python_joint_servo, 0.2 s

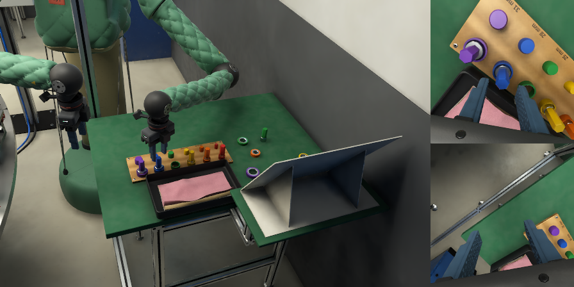R joints 86 15 -90 90 86 -89 -8, 776 136 1012, 0 0 -100, -99 12 0, 59. L joints 29 49 -31 111 58 -106 81, 694 373 878, 0 -1 -100, -69 72 -1, 38. Torso joints 725. Base. Camera 1693 437 1771, -76 10 -64, 7 99 7
right.servo_j([1.500, 0.254, -1.568, 1.568, 1.494, -1.546, -0.138])
right.gripper.move(0.059)
left.servo_j([0.514, 0.857, -0.533, 1.934, 1.020, -1.850, 1.410])
left.gripper.move(0.038)
torso.move(0.725)
base.move(0.000, 0.000, 0.000)

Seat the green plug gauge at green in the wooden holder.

left.servo_j([0.516, 0.890, -0.545, 1.940, 1.043, -1.828, 1.412])
